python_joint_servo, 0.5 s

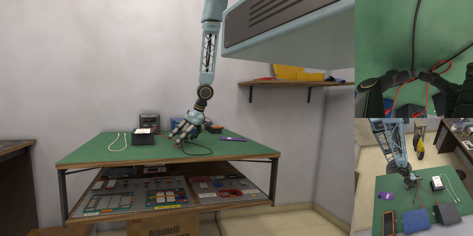R joints 1 59 -1 111 -66 -13 -46, 706 26 846, 26 18 -95, -38 92 7, 20, tips 0 -23 158, 30 124 157, 0 20 160, -30 124 158. Torso joints 695. Camera -81 423 1076, 92 -38 -12, -38 -92 1
arm.servo_j([0.022, 1.032, -0.023, 1.936, -1.152, -0.226, -0.809])
arm.gripper.move(0.020)
arm.move_thumb(0.000, -0.023, 0.158)
arm.move_index(0.030, 0.124, 0.157)
arm.move_middle(0.000, 0.020, 0.160)
arm.move_ring(-0.030, 0.124, 0.158)
torso.move(0.695)

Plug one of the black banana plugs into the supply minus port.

arm.servo_j([0.021, 1.076, -0.027, 1.903, -1.159, -0.244, -0.829])
arm.move_index(0.030, 0.125, 0.158)
arm.move_middle(0.000, 0.021, 0.160)
arm.move_ring(-0.030, 0.125, 0.157)
